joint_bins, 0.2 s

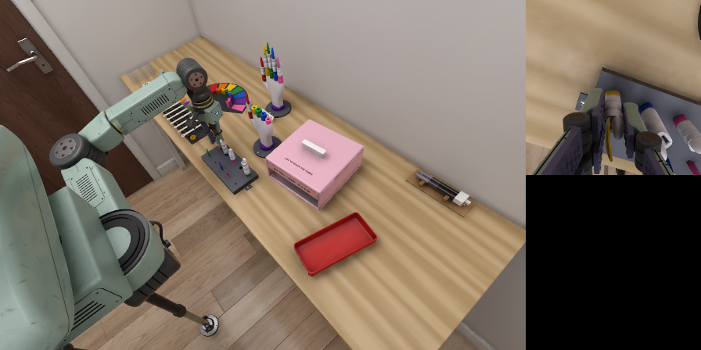R joints -97 95 80 103 83 99 153, 574 349 852, 0 0 -100, 34 -94 0, 15. Torso joints 584. Base. Camera 360 -337 1495, 28 55 -79, 78 -61 -15

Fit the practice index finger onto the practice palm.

129 131 125 127 125 131 128 0 128 128 128 128
